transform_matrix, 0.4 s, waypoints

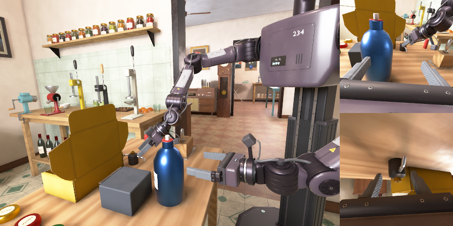R 678 -294 816, 68 -26 -69, 36 93 0, 62. L 585 23 875, 49 -87 -9, -87 -49 -1, 110. Base. Camera 878 417 1126, -44 -88 -19, -89 45 -4
right matrix: -0.644 0.356 0.678 0.678 0.245 0.935 -0.258 -0.294 -0.725 0.000 -0.689 0.816; gripper: 0.062
left matrix: 0.037 -0.872 0.488 0.585 -0.083 -0.489 -0.868 0.023 0.996 -0.009 -0.090 0.875; gripper: 0.110
base: 0.000 0.000 0.000

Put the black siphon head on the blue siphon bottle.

right matrix: -0.642 0.364 0.675 0.658 0.251 0.931 -0.264 -0.308 -0.725 0.000 -0.689 0.816
left matrix: 0.038 -0.872 0.488 0.585 -0.080 -0.489 -0.869 0.024 0.996 -0.007 -0.089 0.874
base: 0.018 0.012 0.003
